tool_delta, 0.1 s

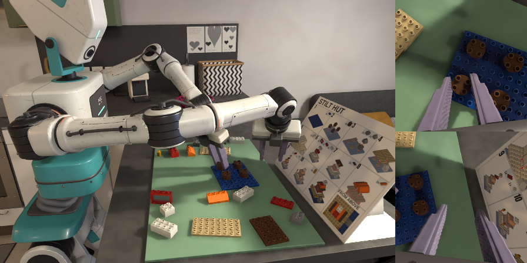R 233 405 794, 11 85 52, 98 0 -20, 47. L 78 475 880, 28 93 25, 66 0 -75, 30. Base. Camera 1415, -1 37 93, 100 2 0

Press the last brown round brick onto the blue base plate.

R500500500 L500500502500500500470 B500500500
